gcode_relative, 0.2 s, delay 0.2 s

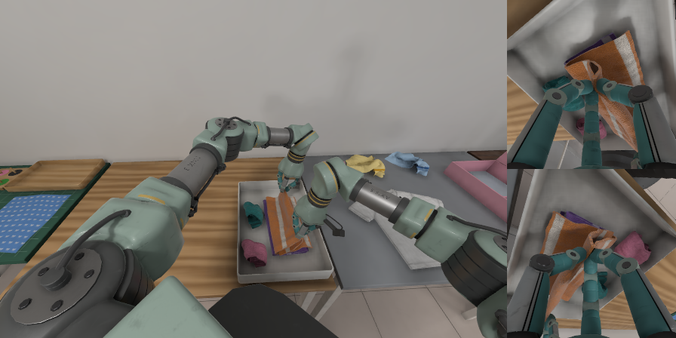R 453 146 903, -13 14 -98, -67 71 19, 1, tips 0 -16 147, 7 2 148, -3 0 148. L 598 288 895, -13 14 -98, 67 -72 -19, 1, tips 0 15 147, 7 -2 148, -3 -1 148. Base. Head 37 39. Camera 96 54 1440, 61 47 -63, 61 -80 0

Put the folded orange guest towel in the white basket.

T1 G91 G1 X2.7 Y-3.6 Z-7.0 A-0.3 B-0.1 C0.0 S17.1
T2 G91 G1 X4.1 Y-4.1 Z-6.4 A-0.3 B-0.1 C0.0 S17.2
